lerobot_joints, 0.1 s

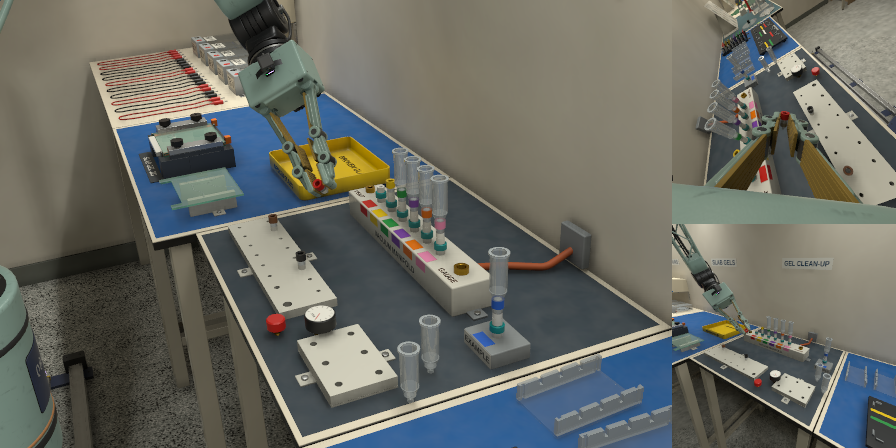R joints -13 29 121 -59 61 3, 652 -115 135, 2 -76 -64, -80 37 -47, 15. Torso joints 21. Base. Camera 307 -1204 600, 29 85 -44, 93 -35 -7
{"j1.pos": -13.2, "j2.pos": 29.0, "j3.pos": 120.7, "j4.pos": -58.7, "j5.pos": 61.4, "j6.pos": 3.3, "grip.pos": 9, "t1.pos": 21.4, "forward.pos": 0.0, "left.pos": 0.0, "turn_left.pos": 0.0}

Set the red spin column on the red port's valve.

{"j1.pos": -16.9, "j2.pos": 35.9, "j3.pos": 116.1, "j4.pos": -62.5, "j5.pos": 71.4, "j6.pos": -3.3, "grip.pos": 7, "t1.pos": 21.4, "forward.pos": 0.0, "left.pos": -0.1, "turn_left.pos": 0.0}
